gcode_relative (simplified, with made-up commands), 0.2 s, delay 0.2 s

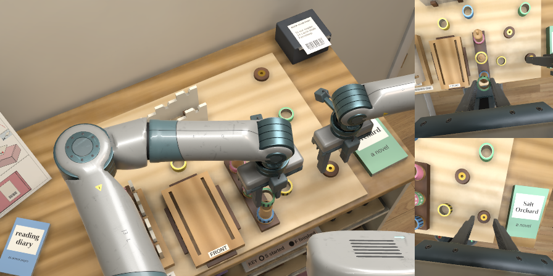R 440 -281 63, 0 0 -100, 0 -100 0, 54. L 401 -69 145, 0 0 -100, 0 -100 0, 38. Base. Camera -10 209 1279, 47 -17 -87, -42 -90 -5

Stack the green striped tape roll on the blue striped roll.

T2 G91 G1 X0.0 Y0.0 Z0.0 A0.0 B0.0 C0.0 S35.3
